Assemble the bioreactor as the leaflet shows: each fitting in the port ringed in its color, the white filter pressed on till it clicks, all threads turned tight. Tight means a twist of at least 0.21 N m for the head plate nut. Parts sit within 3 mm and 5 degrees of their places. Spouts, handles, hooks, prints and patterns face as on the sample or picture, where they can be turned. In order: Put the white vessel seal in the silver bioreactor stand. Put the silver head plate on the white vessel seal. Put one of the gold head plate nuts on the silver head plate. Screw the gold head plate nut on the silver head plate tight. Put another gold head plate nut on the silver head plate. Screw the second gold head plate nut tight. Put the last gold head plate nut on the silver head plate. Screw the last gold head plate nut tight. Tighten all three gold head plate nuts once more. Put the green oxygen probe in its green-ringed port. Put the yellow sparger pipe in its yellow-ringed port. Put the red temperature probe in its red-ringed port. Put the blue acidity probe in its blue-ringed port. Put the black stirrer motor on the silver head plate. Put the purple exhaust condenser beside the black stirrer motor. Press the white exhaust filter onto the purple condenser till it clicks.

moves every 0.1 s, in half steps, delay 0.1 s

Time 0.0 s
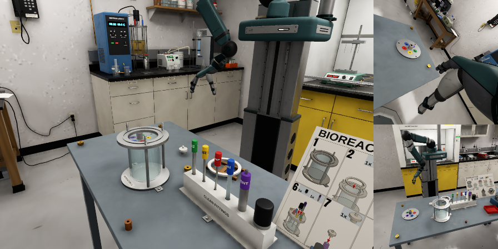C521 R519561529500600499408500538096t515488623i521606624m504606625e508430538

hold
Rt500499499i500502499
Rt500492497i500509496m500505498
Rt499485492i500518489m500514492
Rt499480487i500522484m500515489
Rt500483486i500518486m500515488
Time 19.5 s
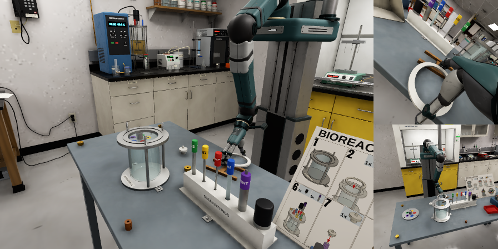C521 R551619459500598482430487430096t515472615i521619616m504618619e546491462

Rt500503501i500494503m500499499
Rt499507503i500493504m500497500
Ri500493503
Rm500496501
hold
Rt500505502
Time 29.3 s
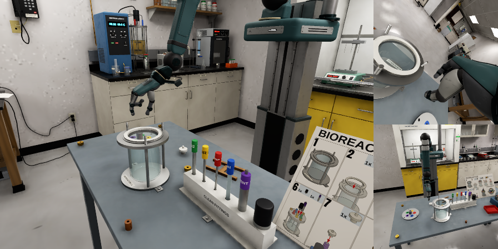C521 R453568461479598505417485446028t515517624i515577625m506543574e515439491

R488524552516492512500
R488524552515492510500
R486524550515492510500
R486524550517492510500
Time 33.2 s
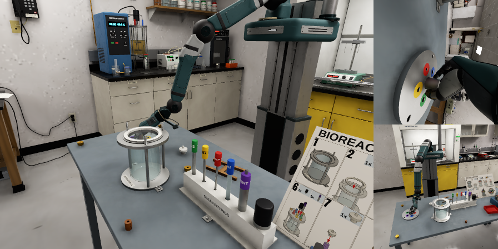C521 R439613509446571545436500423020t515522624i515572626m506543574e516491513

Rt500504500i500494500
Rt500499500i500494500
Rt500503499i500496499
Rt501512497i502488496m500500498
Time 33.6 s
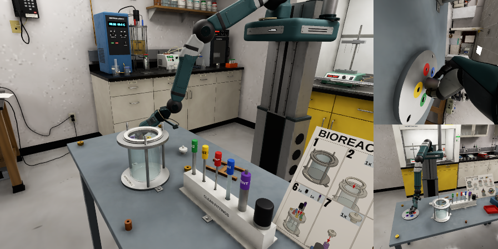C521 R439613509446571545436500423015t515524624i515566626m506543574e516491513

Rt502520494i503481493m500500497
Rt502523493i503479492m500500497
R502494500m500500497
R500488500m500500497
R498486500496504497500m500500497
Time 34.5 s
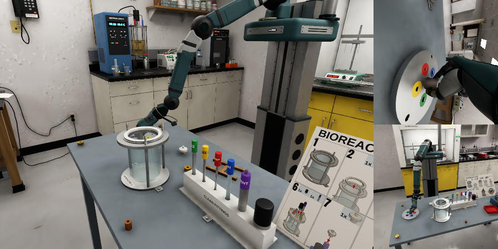C521 R439612509456579542430500428013t517526624i515564625m506544567e514487514

R496492502480522482500t500522494m500500497
R496492502480522484500
R496492502480524484500
R496490502480524486500t499522493m500501499
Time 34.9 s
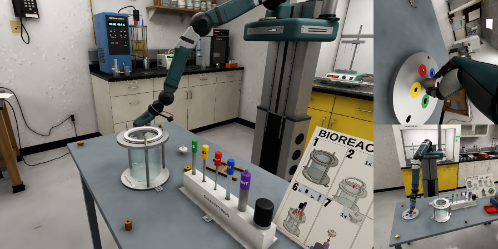C521 R439612509474590535419500441013t516526624i515564625m506544564e513484515

R496490502480526488500
R498492502478526489500
R498492502481526490500
R498492502481526492500
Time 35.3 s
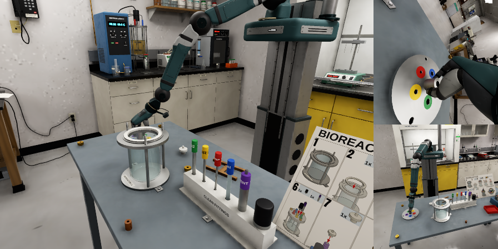C521 R439611509489596524409500458013t515526624i515565625m506544563e512483516

R499494504479528493500
R499494504479528495500
R499494504481528496500
R499492504481528496500
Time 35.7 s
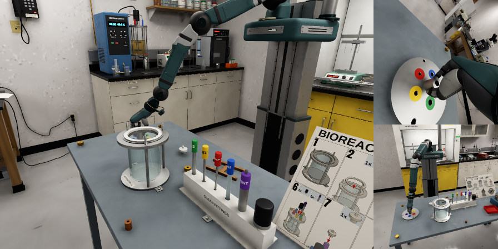C521 R439611509497599511402500478013t514526624i515565625m506545563e512483517

R501494504479528497500
R501488504480528499500
R501488504480528501500
R501492504480528501500t504521493
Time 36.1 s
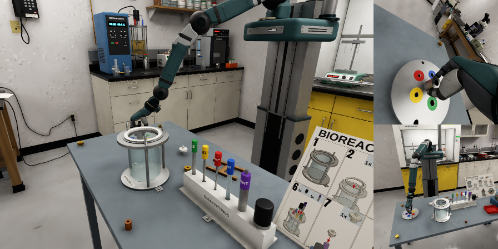C521 R438610509500600496400500499013t513526624i515565625m506545563e512482518

R502496504480528501500
R502494504480528503500
R503494506480528505500
R503494506479526507500
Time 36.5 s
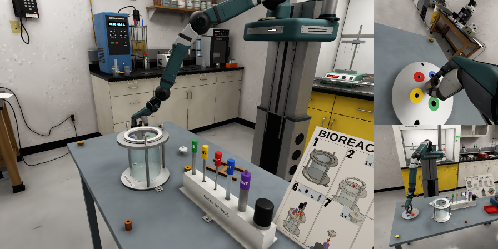C521 R439610510496598481402500521013t513526624i515565625m506545563e512482519

R504494503479526507500
R504496503479526507500
R504496503479526509500
R504496503479524511500
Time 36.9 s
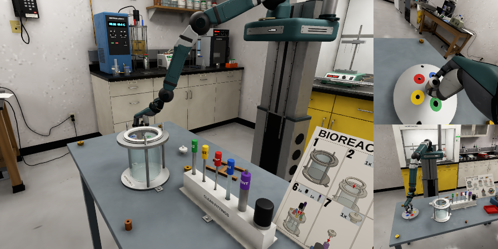C521 R439610510484593466409500542013t513526624i515565625m506545563e512483521

R504496503477524513500
R506496503477522513500
R506498503477522513500t506522493
R506498503478520517500
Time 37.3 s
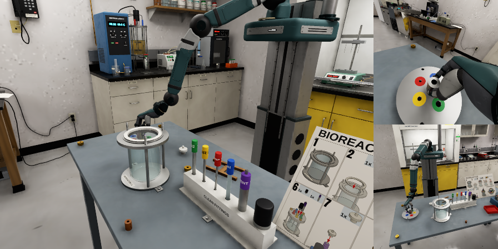C521 R439610510471585456417500555013t512526624i515565625m506545563e513485521

R506498503478518517500
R504498503480516515500
R504498501486512514500
R502502502491506509500
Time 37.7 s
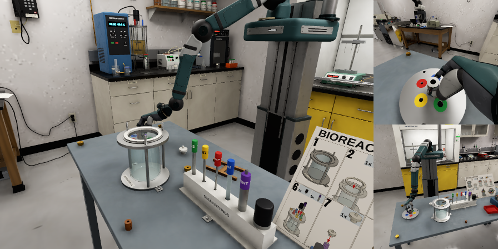C521 R439610510455573448424500566013t513526624i515565625m506545563e515490521

R500506500
R502504500
hold
hold
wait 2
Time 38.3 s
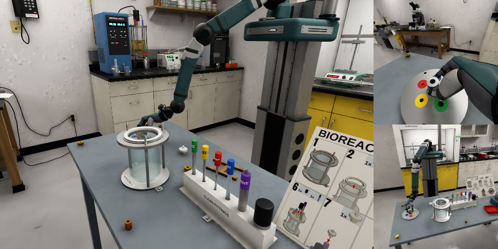C521 R439611510453571447426500567013t514526624i515565625m506545563e517494522

R502496502
hold
R500496500
hold
R498500498t503513497i502487497
Rt500502500i500498500
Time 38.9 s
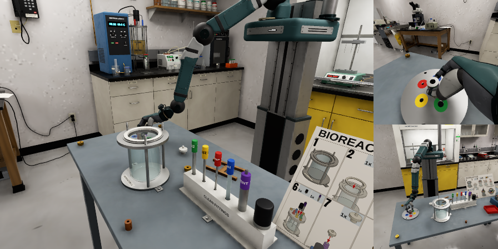C521 R439611511453571447426500567013t514526624i515565625m506545563e517494522

Rt500498500i500502500
R502500500t500496500i500503500
Rt500493500i500508500m500500502
Rt501493500i500509500m500499506
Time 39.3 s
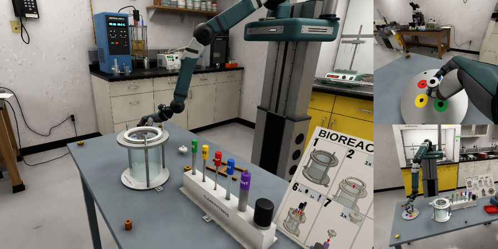C521 R439611510453570447426500567017t514524624i515568625m506545563e517494522

Rt501496500i500506500m500498507
Rm500499507
Rm500500505
Rm500501504
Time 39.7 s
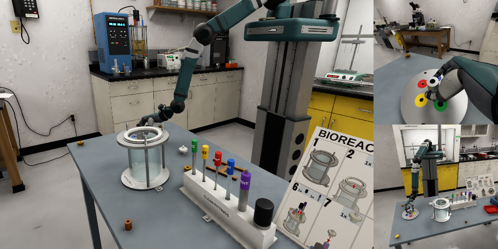C521 R439611510453570447426500567026t515518624i515575625m506543571e517494522

R500500500502498498500
R498502500509494493500
R496502499515488488500
R496498499520484483500
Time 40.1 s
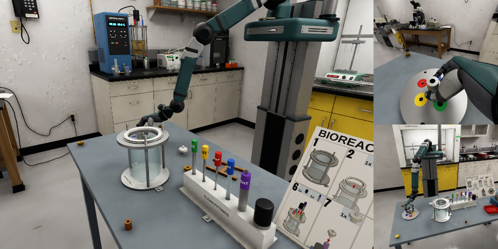C521 R439612510455573448424500565027t515518624i515575626m506544574e517493521

R498498498524480483500
R496498499524478483500
R496498497524478485500
R496498497525476487500
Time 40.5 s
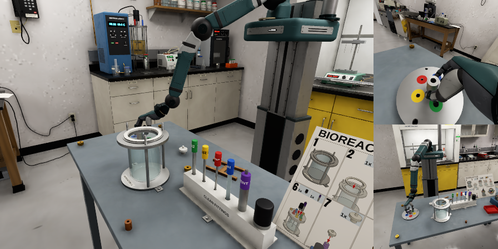C521 R439612510472586457416500554027t515518624i515575626m506544574e514488521

R496500497523474487500
R496498497523474489500
R498500496523474491500
R498502496523472493500
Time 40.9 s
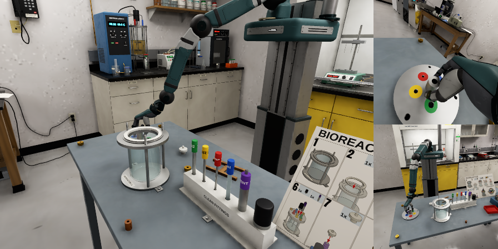C521 R439612510487594469407499537027t515518624i515575626m506544574e513485520

R498500496521472493500
R499500496522472495500
R499500494522470497500
R499502494522470497500
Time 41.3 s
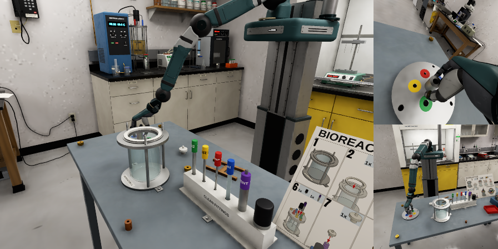C521 R439612510497599484401499516027t515518624i515575626m506544574e513485520

R499502496520472497500
R501500496520472499500
R499498496520470501500
R499500496521470503500
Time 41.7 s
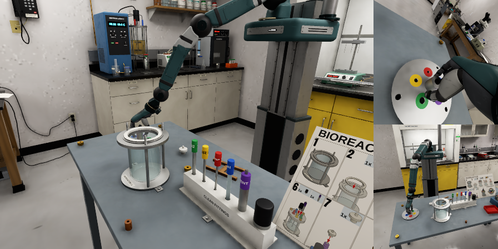C521 R439613510500600502400500491027t515518624i515575626m506544574e513485518

R501500496521470505500
R503500496521470505500
R501500496521470505500
R501502496521472507500
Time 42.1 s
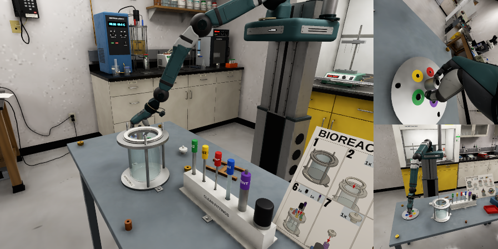C521 R439613510495599516404500471027t515518624i515575626m506544574e513485517

R503502496519472510500
R505502495520472512500
R504500498522474511500
R504502498522474513500
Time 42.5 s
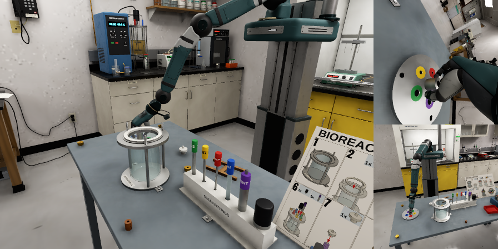C521 R439613509481593530414499449027t515518624i515575626m506544574e513485515

R506502497520476514500
R506502497516480512500
R502502498511486509500
R500502500505494505500
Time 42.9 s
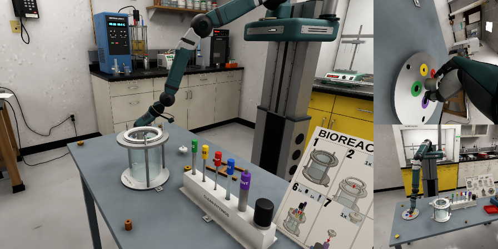C521 R440613509467586539424500435027t515518624i515575626m506544574e514486514

hold
R500498500500500500500
hold
R500500500
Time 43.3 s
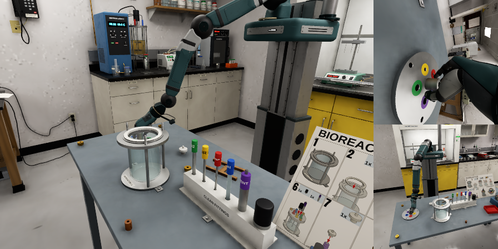C521 R439613509465585539425500434027t515518624i515575626m506544574e514486514

hold
hold
Rt500503500i500496500
Rt500505500i500494500
Ri500494500
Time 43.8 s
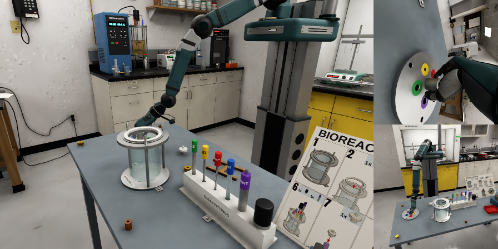C521 R439613509465585539425500434024t515519624i515574626m506544574e514486514

Rt500504500i500494500
Rt500504500i500494500
Rt500504500i500494500
Rt500504500i500499500
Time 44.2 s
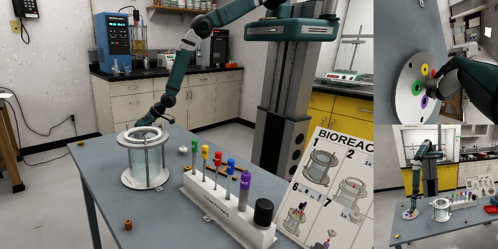C521 R439613509465585539425500434016t515524625i515567626m506544574e514486514

Rt500505499i501492498
Rt501513496i502484495m500500497
Rt502521494i504477492
Rt502521494m500500497
Rt503522494i504478492m500500497
Rm500500497
R502494500m500500497
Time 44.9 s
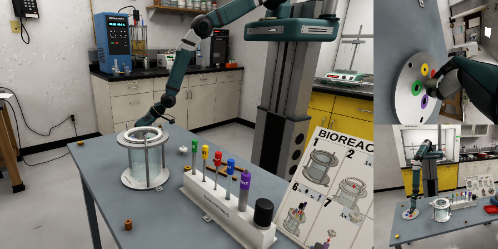C521 R439613509465585539425500434014t515526624i516565625m507544570e514486514

R502488500
R498488502496504497500m500500497
R496488502491510493500
R496490502487516490500
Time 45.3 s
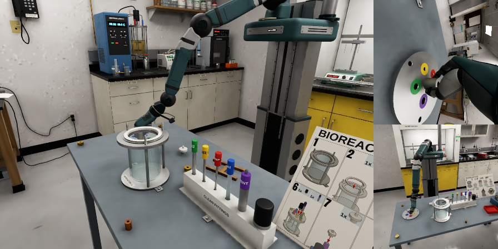C521 R439612509469587538423500437014t517526624i517565625m507544566e513484514

R496490502482522488500t499522493m500500497
R494490503480524486500
R494490503480526488500
R496492502481526490500
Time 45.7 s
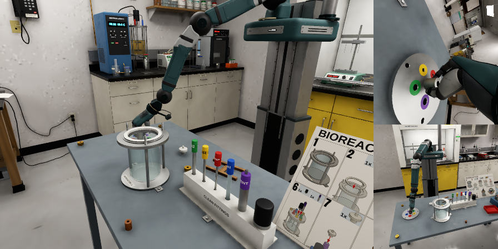C521 R439612509482594530414500449013t516526624i517565625m507544563e513483515

R498494502481526490500
R498492502481526492500
R499492504481528492500
R499492504479528495500
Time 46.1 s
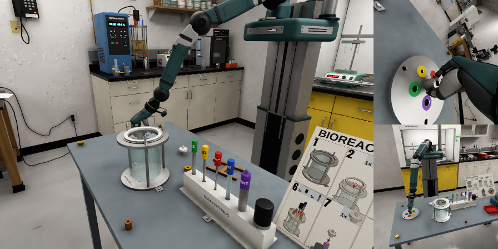C521 R439611509495599516405500470013t515526624i517565625m507544563e512483517

R501488504481528494500
R500488502481528496500t503521493m500501500
R500492502482528498500
R501494504482528498500
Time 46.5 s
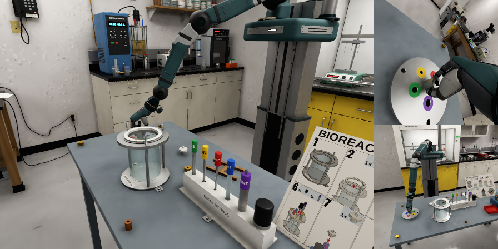C521 R439611509499600504401500488013t515526624i517565625m507544563e512482518

R501494504482528498500
R501494504480528501500
R503494506480528503500
R503494506480526503500
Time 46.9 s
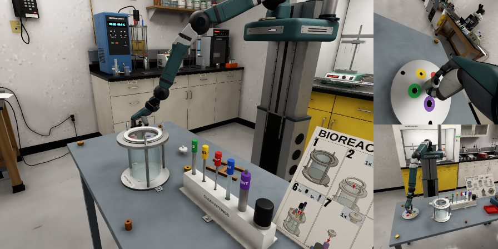C521 R439611510499599489400500509014t515526624i517565625m507545563e512482519

R502494504480526505500
R502494504480526505500
R502494504478526505500
R502494504481522506500t504521494
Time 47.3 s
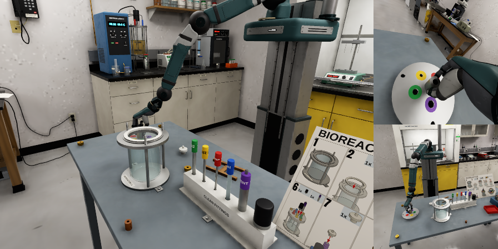C521 R439610510492596475404500529014t515526624i516565625m507545563e512482520

R504496503485518506500
R502500502
R502506500
R502504500
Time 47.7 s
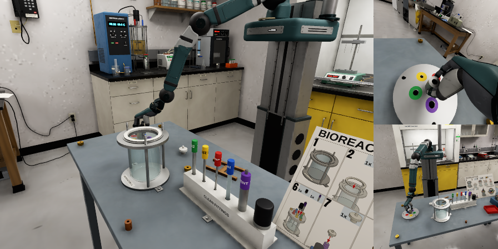C521 R439611510486594468408500539014t515526624i516565625m507545563e512483521

hold
R500496500t505522493
hold
R500496500498502500500
hold
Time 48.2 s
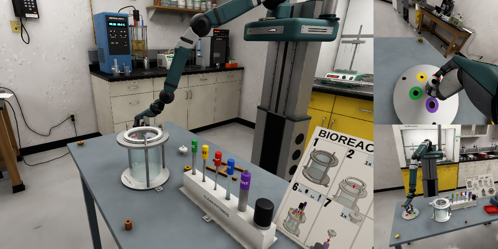C521 R439612510486594468408500539014t515526624i516564625m507545563e513484521

hold
R500500498t503513497i501487496
Rt500502500i500498500
R502500500t500498500i500502500
